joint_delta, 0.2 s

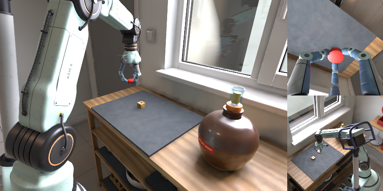R joints -29 10 89 -6 70 -59, 415 224 215, 1 1 -100, 0 100 1, 38, tips 0 -24 146, 24 14 146, -25 14 146. Torso joints 163. Base. Camera -66 -428 497, 59 69 -42, 76 -65 0

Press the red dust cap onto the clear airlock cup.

R554468494508535441485t500520491i474485486m525485486 B500500500
